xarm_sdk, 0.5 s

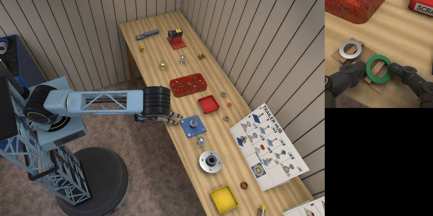R 690 -3 879, 77 18 -62, 28 -96 6, 36, tips 0 -33 175, 30 118 163, 0 26 177, -30 115 165. Base. Camera 250 -709 2212, 26 46 -85, 89 -45 3
arm.set_servo_cartesian([690.0, -3.0, 879.0, 174.1, -51.7, 20.6])
arm.set_gripper_position(199)
arm.move_thumb(0.0, -32.7, 174.8)
arm.move_index(30.3, 118.0, 162.8)
arm.move_middle(0.0, 26.2, 176.7)
arm.move_ring(-30.3, 114.8, 165.4)
base.move(0.0, 0.0, 0.0)

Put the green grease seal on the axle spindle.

arm.set_servo_cartesian([692.0, -6.8, 905.2, 174.9, -51.6, 19.0])
arm.set_gripper_position(111)
arm.move_thumb(0.0, -14.9, 169.7)
arm.move_index(30.3, 103.7, 172.1)
arm.move_middle(0.0, -2.3, 165.9)
arm.move_ring(-30.3, 108.3, 170.0)
